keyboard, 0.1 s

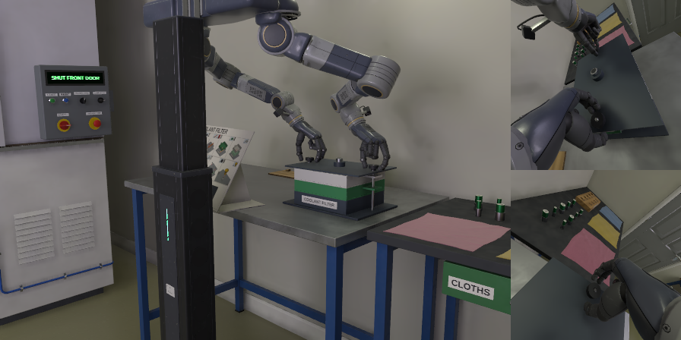R 378 250 1497, 0 100 0, 69 0 -73, 45, tips 15 16 124, 24 77 126, 6 77 125, -10 40 65, -21 39 59. L 194 254 1695, 0 100 0, -89 0 46, 46, tips 15 -16 124, 24 -78 125, 6 -77 125, -10 -40 66, -22 -39 59. Base. Camera 1270, 0 17 99, 100 1 0

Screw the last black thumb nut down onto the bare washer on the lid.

R> f1 q1 L> x1
